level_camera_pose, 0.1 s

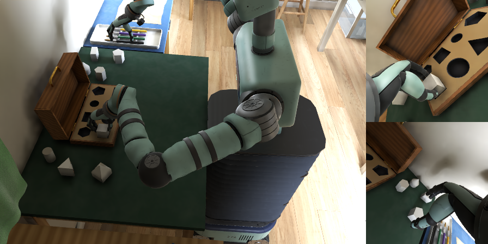R -218 762 1091, 0 100 0, -100 0 5, 70, tips 13 -2 104, 17 81 105, 4 80 105. L -246 867 697, 0 100 -2, 100 0 -9, 31, tips 13 -17 104, 18 -60 105, 3 -60 106. Base. Camera 1728, 4 76 65, 100 -5 0
R445690523500600500400500505070t500500500i500500500m500500500 L438717424500600498600500491031t500500500i500500500m500500500 B500500500

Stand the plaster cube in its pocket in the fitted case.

Rt500501500 L439718424500600498600500491017t501486497i500509498m500506499
